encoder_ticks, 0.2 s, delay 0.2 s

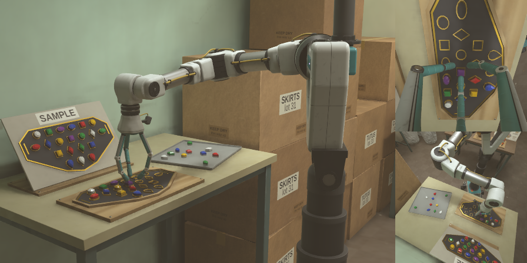R joints 81 39 -91 101 81 -84 -59, 594 -153 46, 0 0 -100, -53 85 0, 32, tips 0 -22 199, 20 11 199, -20 11 199. Torso joints 386. Base. Camera 156 1377 569, 14 -96 -23, -99 -15 0
2972,2492,1011,3200,2964,1090,1378,32,0,-22,199,20,11,199,-20,11,199,386,0,0,2048

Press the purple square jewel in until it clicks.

2955,2500,1006,3200,2950,1104,1372,34,0,-24,199,20,11,199,-20,12,199,386,0,0,2048
